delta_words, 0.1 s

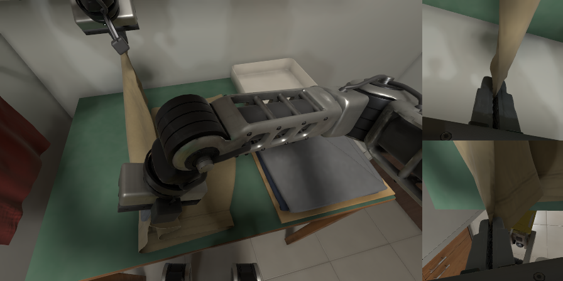R -107 336 98, -42 90 -12, 87 43 24, 3. L -229 224 499, -17 77 62, -97 0 -26, 3. Base. Head 0 53. Camera 1274, 0 79 61, 100 0 0

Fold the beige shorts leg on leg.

R right 6 down 6 away 1 tipnear 1 tipleft 1 close 3 L right 8 down 10 away 2 tipaway 0 close 1 B500500500 E501499
